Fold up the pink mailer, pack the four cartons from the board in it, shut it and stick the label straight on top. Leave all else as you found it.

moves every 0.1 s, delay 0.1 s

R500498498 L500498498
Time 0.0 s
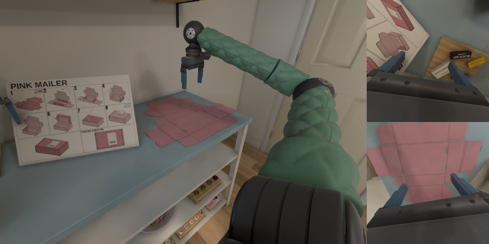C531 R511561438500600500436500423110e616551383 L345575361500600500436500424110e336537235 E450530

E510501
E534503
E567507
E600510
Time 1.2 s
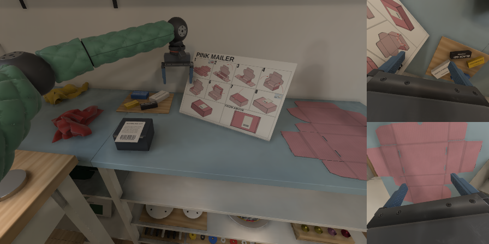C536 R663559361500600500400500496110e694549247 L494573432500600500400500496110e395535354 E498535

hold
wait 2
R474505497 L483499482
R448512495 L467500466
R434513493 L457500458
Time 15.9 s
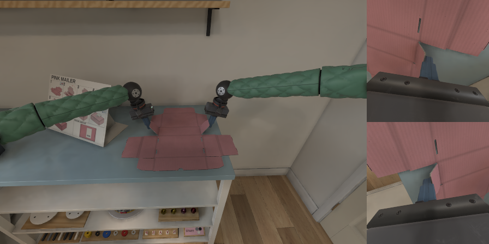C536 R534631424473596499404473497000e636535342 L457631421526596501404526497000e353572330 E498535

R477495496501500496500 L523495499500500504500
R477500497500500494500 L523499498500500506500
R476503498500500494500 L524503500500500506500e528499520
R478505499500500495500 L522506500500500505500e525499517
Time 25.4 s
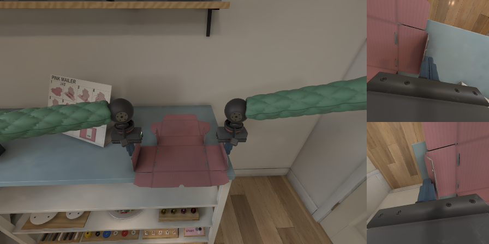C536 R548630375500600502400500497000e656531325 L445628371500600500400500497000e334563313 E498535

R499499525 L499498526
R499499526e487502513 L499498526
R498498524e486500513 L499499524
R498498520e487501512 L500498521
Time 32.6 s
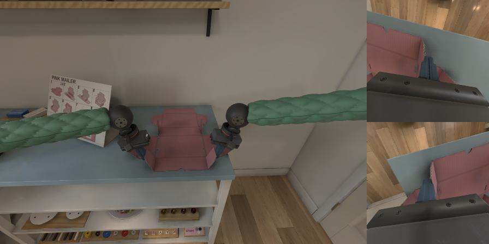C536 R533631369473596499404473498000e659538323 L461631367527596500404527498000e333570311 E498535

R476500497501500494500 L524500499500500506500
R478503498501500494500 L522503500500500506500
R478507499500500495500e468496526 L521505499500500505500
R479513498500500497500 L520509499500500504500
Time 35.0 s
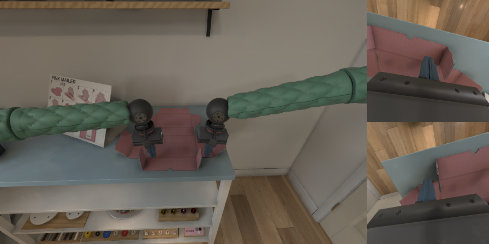C536 R527626368489599500401489497000e645529334 L467626367510599500401510498000e345565324 E498535

R506471500501479491540e490482504 L491468500501523509540
R495476500501473494540e485487509 L498475501501530508540
R488487500499471500540e489499509 L500489501501532504540
R484493500498470504540e490507510 L501496500500532502540
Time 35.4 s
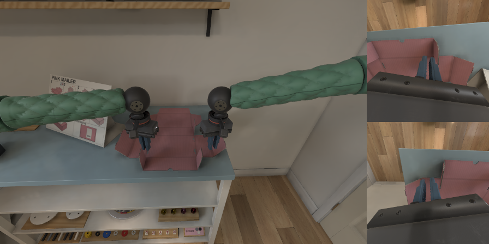C536 R529617369497600499406497466023e646523332 L463616367501600500405501532018e344558324 E498535

R482496499498471506540e492511510 L502497499500532501540
R482498498498471506540e492514511 L502498499501532500540
R482498498497471507537e489515512 L503498499502532500531
R482499498497471507500 L504499499504531500500
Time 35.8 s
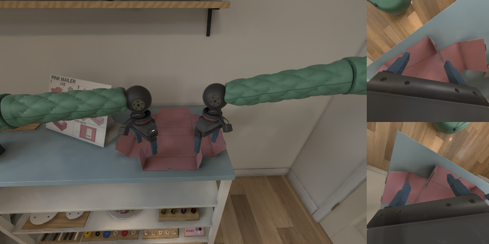C536 R522616369491599493430488430102e643526334 L463616367500600501431500572098e345557324 E498535

R481500497498471507500 L506501498506531499500
R474503495498471508500 L507502497507531499500
R466505494498471509500e476521521 L507502497508531499500e499502499
R463509493497472510500e474523522 L507508498507528499500
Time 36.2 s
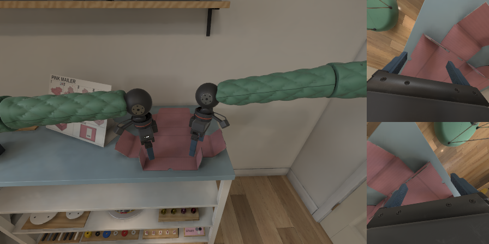C536 R512616368484597483468479408110e639532339 L466616367503600509471493595099e345557324 E498535

R466513493497474510500e476526520 L506516498505523500500
R476527494498482507500e479530517 L504534499503514500500
R487538496500491503500e483528513 L502546501
R495528498 L501533500
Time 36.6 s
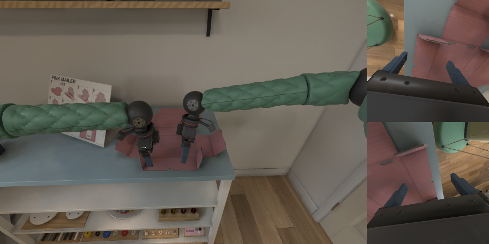C536 R500626366481595474501474403110e629541347 L468627367507599514499487599099e345560324 E498535

R499509499500500501500 L501511499
hold
hold
hold
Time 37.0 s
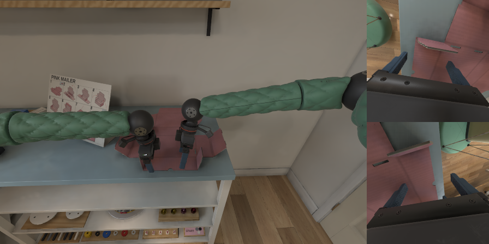C536 R498631365480594474503474404110e627545348 L468633367507599514498486599099e345565323 E498535

hold
R501499499 L501498499
hold
hold
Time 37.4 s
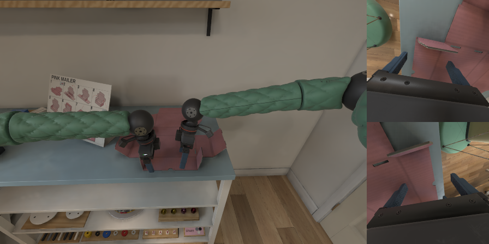C536 R499631365480594474502474404110e628545348 L468633367507599514498486599099e345565323 E498535

hold
R512483504511500500460 L501502516
R525469509521501500460 L500506531500501500500
R536466508520501500460e533474475 L501507524
R542476504512501498500e532485475 L501507508
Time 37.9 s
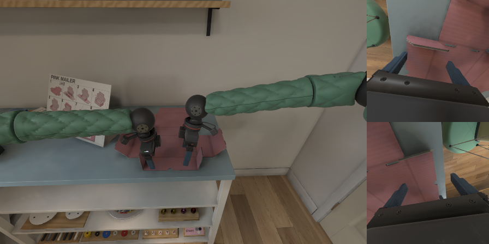C536 R504624367480597489502489401109e634539344 L468634373507599513499487599099e347566325 E498535

R545486502506500497460e531493475 L500507501501500500500
R545497500502500496460e529501477 L500507500
R529517500500500497460e514509490
R509532500500500499460
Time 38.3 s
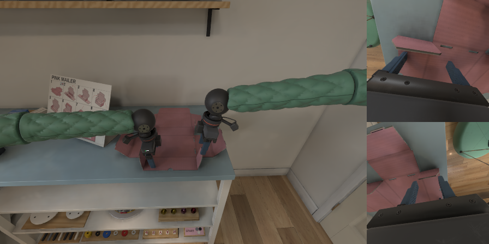C536 R522618369483599501501501400041e648535333 L468637376507599514499486599099e347567326 E498535

R491528500499500504500
R481513499500500508500
R477505498500500505500
R476503498500500499500
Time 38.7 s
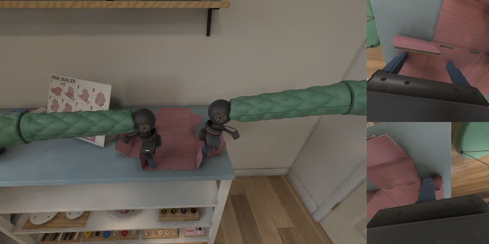C536 R521629369478598500501500400000e649541333 L468638376507599512499488599100e347567326 E498535

R476504499500500496500e468497524
R476507499500500495500
R479509499501500496500
R483511499501500497500
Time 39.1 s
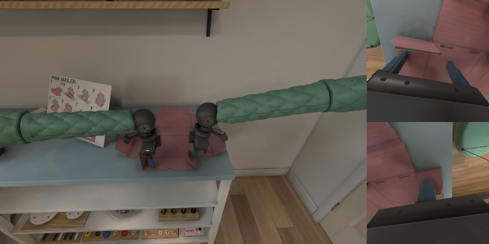C536 R511632369482598500501500400000e638541342 L468638376507599513499487599099e347567326 E498535

R489510498500500498500
R494510498500500498500
R498508499
R499505499
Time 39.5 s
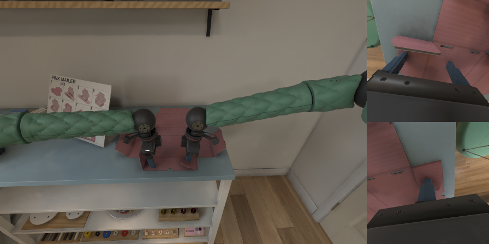C536 R505637369486599500501500400000e631542347 L468638376507599512499488599099e347567326 E498535

R500502499
hold
hold
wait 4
R501498499
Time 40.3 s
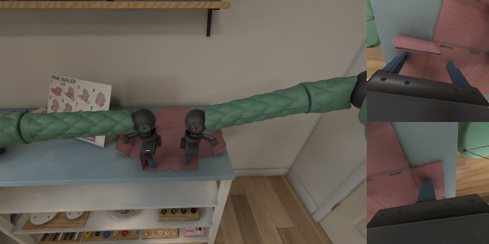C536 R505638369486599500501500400000e630543347 L468638376507599513499487599099e347567326 E498535

R504489499500500498500
R509478500500500497500e500487498
R516474500500500497500e508485493
R524475499e518489487
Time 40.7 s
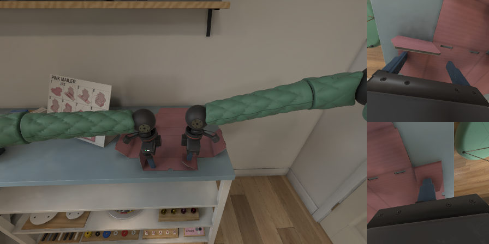C536 R507634369488599500501500400000e631540346 L468638376507599512499488599099e347567326 E498535

R531480499500500500500e525495482
R531481499500500501540e527496480 L501500499
R513474499497500502540e514495489 L501494499
R487468498494500504540e494494503 L500488496
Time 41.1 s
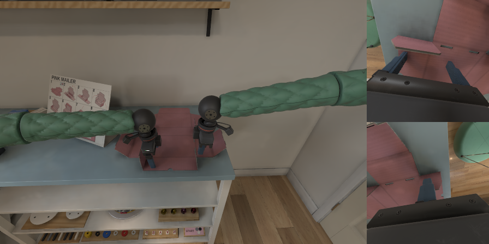C536 R519624369489599500501500400000e641535338 L468637376507599513499487599099e347567326 E498535

R462477498491500505540e476500518 L499485482
R447492497488500505540e461510529 L495487469
R441504494486501504540e452519534 L478492475
R445512492487501503540e453521531 L462497490
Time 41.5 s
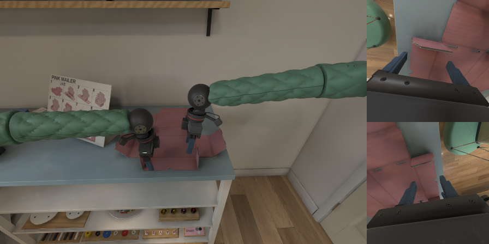C536 R502617368482597485501485401069e633534343 L467632368507599514499486599099e344565323 E498535

R462528493492500502531 L471500500
R479540495496500501500 L489500504
R494531497
hold
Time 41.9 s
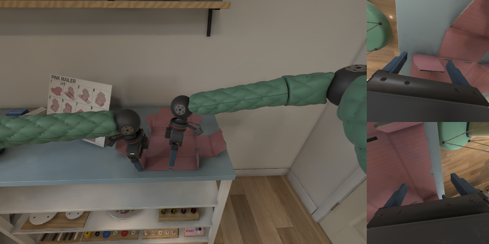C536 R489630366480595474501474404110e619544353 L457633368507599514499486599099e337564315 E498535

R501499499501500501500
hold
L500499499
hold
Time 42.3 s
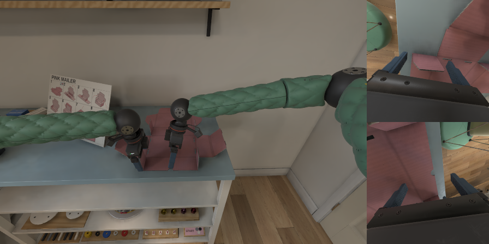C536 R488631366479595475501474403110e618546353 L457633368507599514499486599099e337564315 E498535

R502503500
R502510500e497506502
R502514499
R501513499
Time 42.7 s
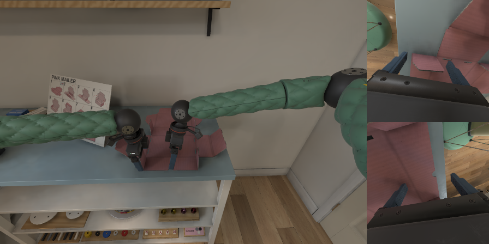C536 R488633366480595475501474403110e618546353 L457632368507599514499486599099e337564315 E498535

R500511499 L500498501
R500512498 L501500505
R501513498 L501499507
R501513498 L501496508
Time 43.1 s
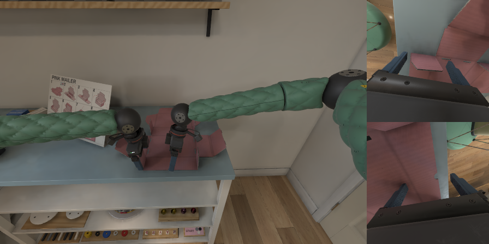C536 R488636367479595477501477403108e618547355 L457633370507599514499486599099e337564316 E498535

L500493507
L501491505
L501489505e503493504
L501487507
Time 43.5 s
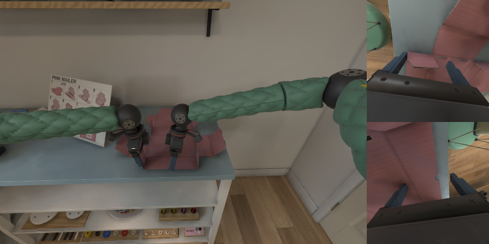C536 R488636367480596479501479402107e618547355 L457630373507599514499486599100e338564317 E498535

L501485509
L501484512
L501484515
L501484518
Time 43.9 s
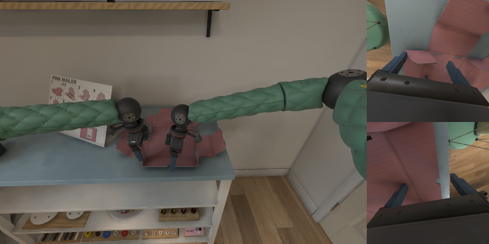C536 R488637368480596480501479402108e617547355 L457625377507599513499487599100e339561318 E498535

L501487521500500500500
L500489524498500500500
L500494525497500500500
L501498526496500500500
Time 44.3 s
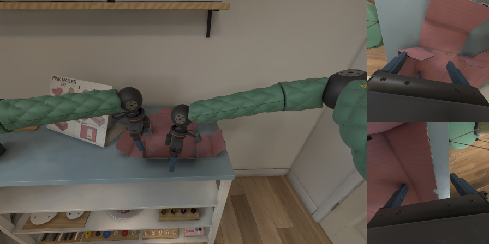C536 R488637368479596480501479402108e617547355 L457620386507599510499490599100e341559321 E498535

L500502525496500501500e515500515
L500505523496500501500e514500514
R503507498495500500500 L501505515497500500500
R508499502498500500500 L500504508
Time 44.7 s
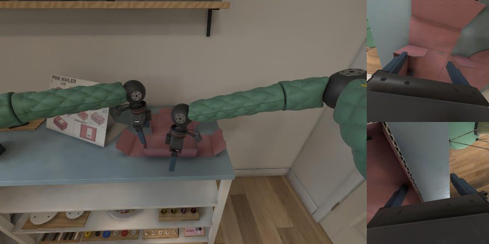C536 R488636368479596480501480402108e617546355 L457620395507600502499498600100e346557326 E498535

R510495508503500500460e504497498
R507497516509500500460e502493499
R502498518513500500460e497492501
R500501515513500500460e495496502
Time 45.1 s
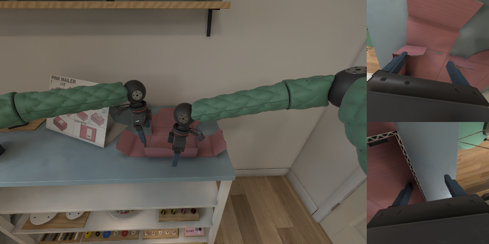C536 R491636372479597489501489401070e620544352 L457621396507600501499499600099e347558326 E498535

R500499511510500500460
R501500505504500500460 L501501499
R501500502501500500460
R501499500500500500460
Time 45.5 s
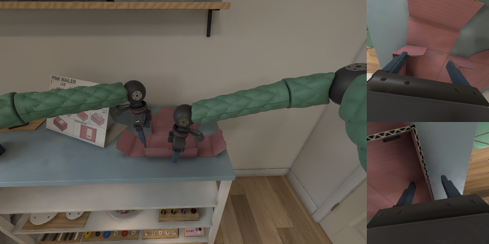C536 R490637376480598500501500400054e619543353 L457622396507600502499498600099e347558326 E498535

R501499499500500500460 L502495506500499500500
R501499498500500500475 L502484518498499500500
R501501498 L502482532495500500500
R501505499 L501490544493500500500
